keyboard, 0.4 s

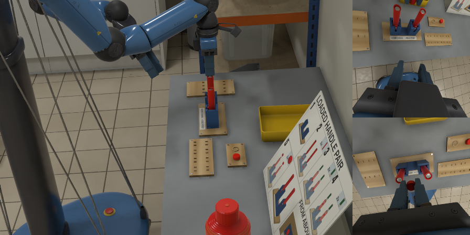R 34 888 1632, 0 100 0, 2 0 -100, 20. L -137 895 1659, 48 82 -31, -29 -19 -94, 36. Base. Camera 1075, -4 54 84, 100 8 0

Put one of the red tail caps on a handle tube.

R> a8 f9 w27 q16 x20
